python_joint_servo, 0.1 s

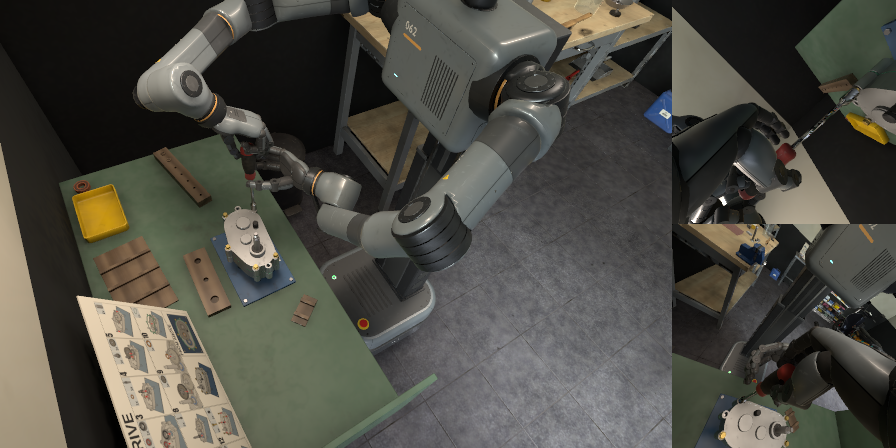R joints 64 46 -60 76 -73 111 58, 472 -115 1155, -1 0 -100, -98 21 1, 26, tips 17 25 124, 25 68 125, 6 68 124, -13 40 67. L joints 75 36 -119 103 -65 -52 51, 468 -111 1084, 94 -35 -1, 35 93 14, 52, tips 17 -12 123, 27 -81 125, 6 -81 124, -16 -81 121. Torso joints 843. Base. Camera 682 495 1807, -36 -45 -82, -86 50 10
right.servo_j([1.110, 0.795, -1.039, 1.330, -1.267, 1.934, 1.004])
right.gripper.move(0.026)
right.move_thumb(0.017, 0.025, 0.124)
right.move_index(0.025, 0.068, 0.125)
right.move_middle(0.006, 0.068, 0.124)
right.move_ring(-0.013, 0.040, 0.067)
left.servo_j([1.307, 0.633, -2.082, 1.800, -1.136, -0.906, 0.885])
left.gripper.move(0.052)
left.move_thumb(0.017, -0.012, 0.123)
left.move_index(0.027, -0.081, 0.125)
left.move_middle(0.006, -0.081, 0.124)
left.move_ring(-0.016, -0.081, 0.121)
torso.move(0.843)
base.move(0.000, 0.000, 0.000)

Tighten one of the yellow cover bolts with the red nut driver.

right.servo_j([1.109, 0.793, -1.038, 1.330, -1.269, 1.932, 1.010])
right.gripper.move(0.011)
right.move_thumb(0.017, 0.026, 0.124)
right.move_index(0.025, 0.067, 0.125)
right.move_middle(0.006, 0.067, 0.124)
right.move_ring(-0.013, 0.040, 0.066)
left.servo_j([1.307, 0.634, -2.082, 1.799, -1.137, -0.905, 0.887])
left.move_index(0.026, -0.081, 0.124)
